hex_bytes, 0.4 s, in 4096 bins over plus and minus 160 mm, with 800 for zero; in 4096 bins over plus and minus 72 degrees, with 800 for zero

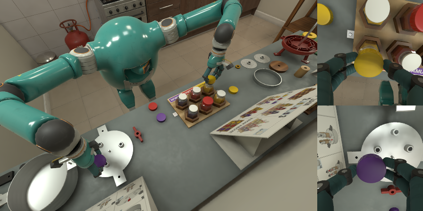R -248 520 130, -1 100 0, -51 -1 86, 40, tips 0 -28 145, 12 29 146, -12 29 147. L 241 545 546, 2 100 -3, -82 -1 -58, 40, tips 0 28 145, 12 -28 146, -12 -29 146. Base. Camera 1464, -5 82 58, 100 6 0

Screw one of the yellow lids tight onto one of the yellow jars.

800800800800800800CCB8008008008008008008008008007FB7FF86F800800800CC8800800800800800800800800800800800800
